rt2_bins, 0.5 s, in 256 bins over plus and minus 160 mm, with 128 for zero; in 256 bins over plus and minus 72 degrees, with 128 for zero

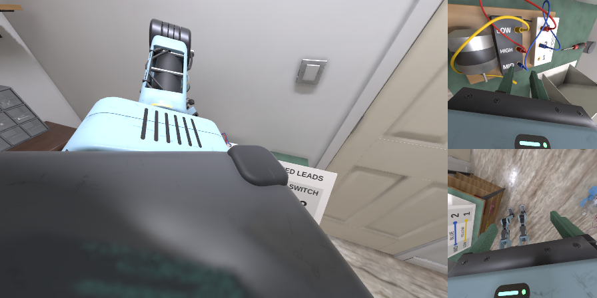R 389 -187 361, 0 0 -100, 0 -100 0, 110. L 149 719 165, 37 -32 -87, 53 -70 48, 32. Base. Head 72 42. Camera 85 79 610, 23 71 -67, 95 -31 0

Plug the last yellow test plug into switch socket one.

0 128 128 128 128 128 128 0 103 86 103 106 159 164 180 128 128 128 128 128
